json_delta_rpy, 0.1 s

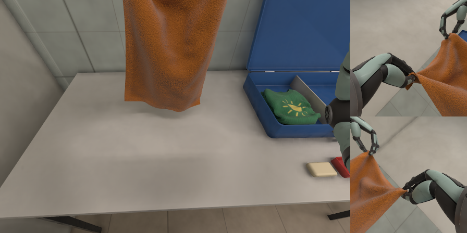R 571 -132 511, 61 42 -67, 55 38 74, 0, tips 13 36 103, 19 50 106, 4 43 103. L 572 72 511, 61 -43 -67, -55 39 -74, 0, tips 13 -37 102, 18 -48 105, 4 -49 104. Base. Head -3 36. Camera 193 -5 508, 66 -4 -75, -5 -100 1

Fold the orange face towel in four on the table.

{}
